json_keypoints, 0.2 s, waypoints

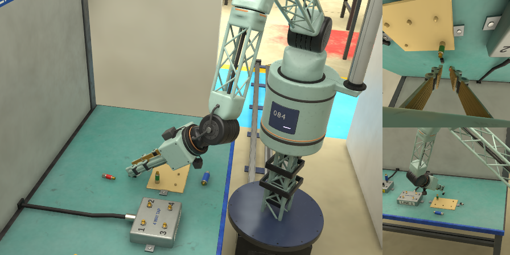R 842 -173 942, 19 -74 -64, 97 24 0, 28. Base. Camera 1625 582 1771, -69 -49 -53, -60 80 5
{"arm": {"points": [819.2, -83.6, 1019.3, 819.1, -178.5, 942.1, 865.2, -166.8, 942.3]}, "base": [0.0, 0.0, 0.000]}

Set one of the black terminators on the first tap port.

{"arm": {"points": [792.0, -112.8, 1020.1, 804.0, -200.2, 935.3, 847.6, -181.3, 935.3]}, "base": [0.2, 0.2, 0.001]}
